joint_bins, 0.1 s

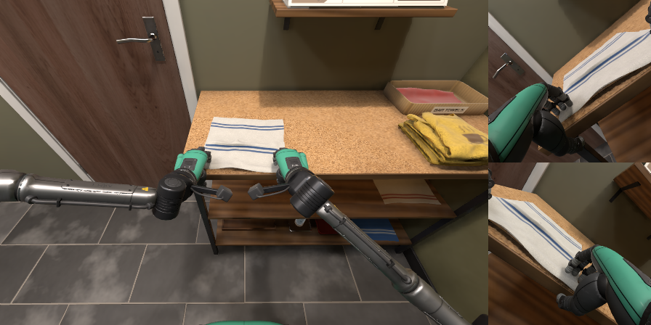R joints 21 30 -38 118 -12 -62 49, 539 -102 804, 41 1 -91, 91 6 41, 40, tips 16 20 125, 21 74 125, 4 77 125, -13 70 122, -27 76 109. L joints 94 47 -119 118 -1 -64 108, 540 115 799, 43 -3 -90, -90 7 -43, 58, tips 15 -11 125, 21 -83 125, 4 -85 125, -12 -81 122, -27 -87 110. Torso joints 209. Base. Head 0 38. Camera 157 0 1256, 68 0 -74, 0 -100 0

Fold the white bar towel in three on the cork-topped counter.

127 128 128 129 128 127 128 86 128 129 128 128 127 128 128 127 128 128 126 128 128 127 128 128 128 128 129 128 127 128 131 128 127 128 128 129 128 128 129 128 128 129 128 128 128 128 128 128 128 128 128 128
